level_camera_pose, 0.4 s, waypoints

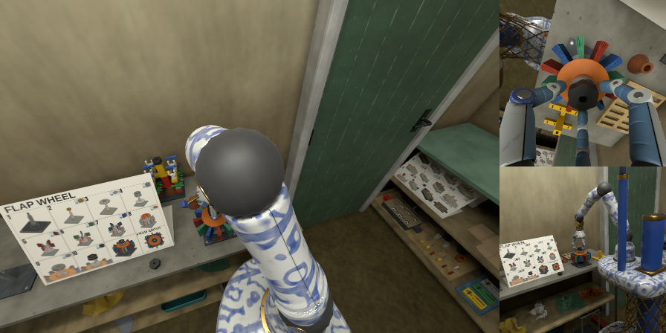R -129 603 378, -1 100 1, -21 -1 98, 57, tips 0 -36 146, 31 19 146, -32 18 146. Base. Camera 747, 0 72 70, 100 0 0
R468651345499600501479499598057t500500500i500500500m500500500 B500500500

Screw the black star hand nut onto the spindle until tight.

R468651344499600500411499545058
